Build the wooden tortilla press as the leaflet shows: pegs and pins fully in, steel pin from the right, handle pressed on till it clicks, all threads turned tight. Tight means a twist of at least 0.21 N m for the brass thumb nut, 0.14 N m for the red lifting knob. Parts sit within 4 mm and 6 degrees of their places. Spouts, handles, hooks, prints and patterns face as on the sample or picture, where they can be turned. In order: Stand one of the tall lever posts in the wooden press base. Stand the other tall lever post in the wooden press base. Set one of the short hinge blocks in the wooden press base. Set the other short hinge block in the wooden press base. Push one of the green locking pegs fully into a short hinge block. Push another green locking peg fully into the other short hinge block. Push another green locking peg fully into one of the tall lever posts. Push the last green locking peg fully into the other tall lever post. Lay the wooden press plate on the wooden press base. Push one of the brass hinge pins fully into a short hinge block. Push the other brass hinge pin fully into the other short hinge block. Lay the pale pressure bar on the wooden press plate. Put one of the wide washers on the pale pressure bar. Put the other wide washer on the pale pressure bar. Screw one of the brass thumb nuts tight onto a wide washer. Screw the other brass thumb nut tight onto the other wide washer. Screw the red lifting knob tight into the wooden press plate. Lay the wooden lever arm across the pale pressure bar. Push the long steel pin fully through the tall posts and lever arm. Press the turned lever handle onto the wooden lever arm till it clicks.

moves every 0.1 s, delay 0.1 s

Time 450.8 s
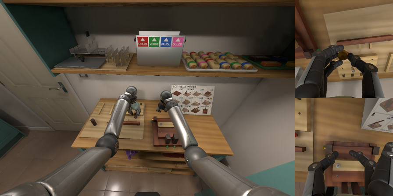C542 R532659389504595530599492514027t500477645i523601630m500522647r477601631e554623286 L472660381500600500402500522021t500517644i523491644m500478648r477491644e454613294 E500541

Lt500493498
Lt500494499i500498501m500513496r500498501
L499499498t500496499i500497501m500512496r500497501
Lt500497499m500511497
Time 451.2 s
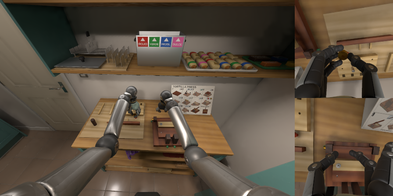C542 R532659389504595530599492514027t500477645i523601630m500522647r477601631e554622286 L472660381500600500402500522022t500518645i523490644m500479648r477490645e455613294 E500541

Lt500497499i500497501m500510497r500497501
Lt500497499m500509498
Lm500510497
Lt500495498
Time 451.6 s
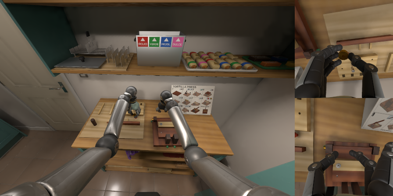C542 R532659390504595530599492514027t500477645i523601630m500522647r477601631e554622286 L471660381500600500402500522023t500520645i523487646m500480648r477487646e455613294 E500541

Lt500494498 B499496497
Li500501500 B495485486
Lt500493498m500510497r500501500 B489470472
L507497497 B484457461
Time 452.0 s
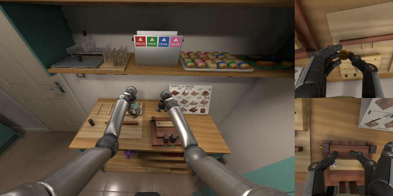C542 R533659389505595530599491514027t500477645i523601630m500522647r477601631e555622287 L473660380501600499402501522022t500520645i523487646m500480648r477487646e456613293 E500541

Lm500511497 B482451456
Lm500510497 B483453458
Lt500494498m500509497 B486461465
Lt500495498i500499500r500499500 B491475477
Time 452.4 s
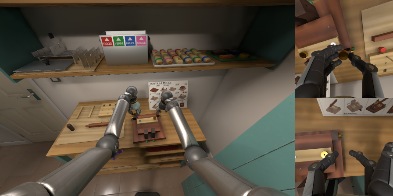C542 R531659389503595530599493514027t500477645i523601630m500522647r477601631e547623288 L471659380499600500403499522022t500520645i523488646m500480648r477488646e448613294 E500541

Lt500496499
Lm500508498
Lt500495498m500510497
Lt500493498i500501500r500501500
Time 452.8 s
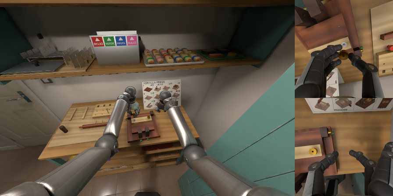C542 R531659390504595530599492514027t500477645i523601630m500522647r477601631e554622287 L470660381500600500402500522023t500520646i523487646m500480648r477487646e454613294 E500541

hold
Lm500511497
Lm500510497
Lt500494498m500509497
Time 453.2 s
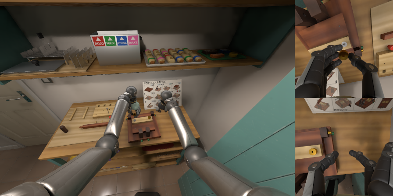C542 R532659389503595530599492514027t500477645i523601630m500522647r477601631e553623286 L471659381500600500402500522022t500520645i523488646m500480648r477488646e454613294 E500541

R496499500 Lt500495498i500499500r500499500
Lt500496499m500508498
R500499499 L500501499
L502508498t500495498m500510497
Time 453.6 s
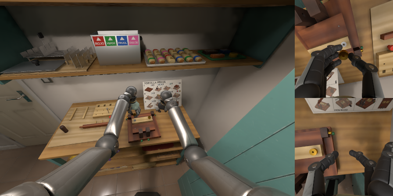C542 R532659390504595530599492514027t500477645i523601630m500522647r477601631e554622286 L472660381500600500402500522023t500520645i523487646m500480648r477487646e455613294 E500541

L503515498t500494498
L503518499i500501500
L502515500t500493498r500501500
L500508499m500511497
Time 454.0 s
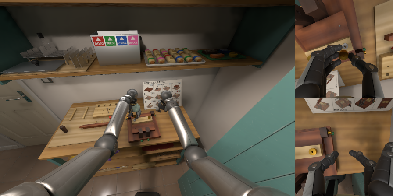C542 R532659390504595530599492514027t500477645i523601630m500522647r477601631e553622286 L472666381500600500402500522022t500520645i523487646m500480648r477487646e453613294 E500541

hold
L500499498t500494498m500509497
Lt500495498i500499500r500499500
R500499498 Lt500496499
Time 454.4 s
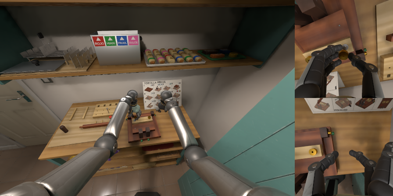C542 R532659390504595530599492514027t500477645i523601630m500522647r477601631e554622286 L473668381500600500402500522022t500520645i523488646m500480648r477488646e453613294 E500541

Lm500508497
L501499499t500495498m500510497
Lt500493498i500501500r500501500
Lt500492498
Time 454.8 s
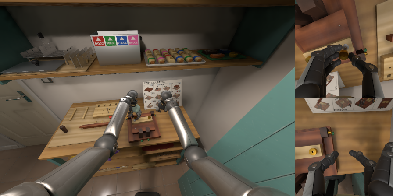C542 R532659389504595530599492514027t500477645i523601630m500522647r477601631e554623286 L473668381500600500402500522022t500520645i523487646m500480648r477487646e453613294 E500541

Lt500491497m500511496r500502499
Lt500492498m500510497
Lt500495498m500509497r500499500
L499500498i500499500
L498501497t500496499m500508498
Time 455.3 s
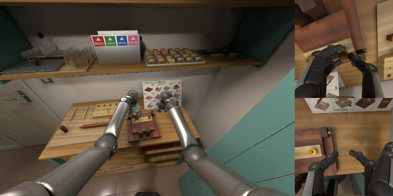C542 R532659389504595530599492514027t500477645i523601630m500522647r477601631e554623286 L473668381500600500402500522022t500520645i523488646m500480648r477488645e453613294 E500541

L496504496501500499500m500510497
L495506495t500493498i500501500r500501500
L495507494500500499500m500511497
L496504496m500510497
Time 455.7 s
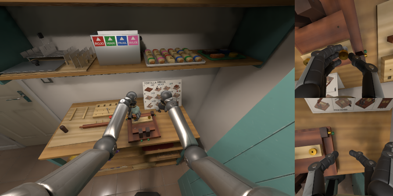C542 R532659389504595530599492514027t500477645i523601630m500522647r477601631e554623286 L471671380501600500402501522022t500520646i523487646m500480648r477488646e452615293 E500541

L498502497t500494498m500509497
Lt500495498i500499500r500499500
Lt500496499m500508498
Lr500498501
Lt500495498m500509497r500499500
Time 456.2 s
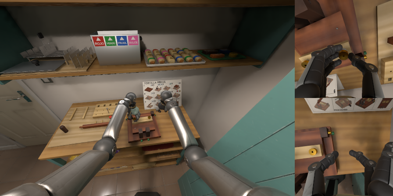C542 R532659389504595530599492514027t500477645i523601630m500522647r477601631e554623286 L471672379501600500402501522023t500520646i523487646m500480648r477487646e452616292 E500541

hold
L500499499m500508497
L500501499t500493498m500509497r500501500
L500502499t500490497i500502500m500511497r500502500
L500503499t500488496i500503499m500512496r500503499
L500503498t500490496
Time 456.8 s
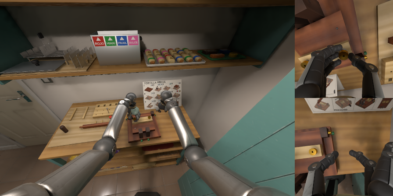C542 R532659389504595530599492514027t500477645i523601630m500522647r477601631e554623286 L471673379501600500403501522022t500520645i523487646m500480648r477487646e452616292 E500541

L500504498t500492498i500501500m500511497r500501500
L500505498t500495498i500499500m500510497r500499500
L500498498i500498501r500498501
L500498498t500495499m500509498
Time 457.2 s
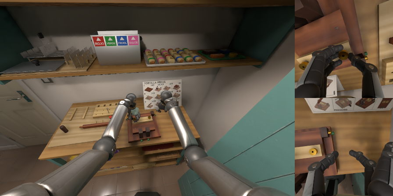C542 R532659390504595530599492514027t500477645i523601630m500522647r477601631e554623287 L471674380501600500402501522021t500519645i523489645m500480647r477489645e451616292 E500541

hold
hold
Lm500509497
hold
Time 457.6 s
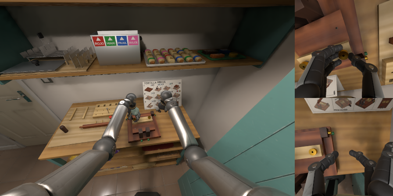C542 R532659390504595530599492514027t500477645i523601630m500522647r477601631e554623286 L471674379501600500402501522022t500520646i523488646m500480648r477488646e451616292 E500541

Lt500493498m500510497
Lt500486494i500504498m500514495r500504498
L499499499500502499500t500478489i500508496m500518493r500508496
L499499499501510499500t500475488i500509496m500520492r500510496
L500499499501520500500t500475488i500508497m500523491r500508497
L501498499501534500500t500475487m500526490r500506498
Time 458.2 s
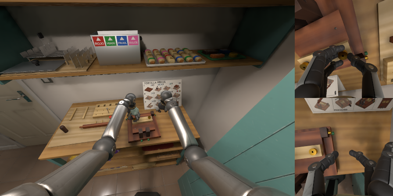C542 R532659389504595530599492514027t500477645i523601630m500522647r477601631e554623286 L470674379502600500404502528020t500516644i523494643m500479648r477494643e451616292 E500541

L502498499500545500500t500476488r500503499
L502498499501551500500t500478490i500501500m500526490r500501500
L502498499501552500500t500481491i500499501m500522492r500498501
L502498498501550500500t500483492i500498501m500522493
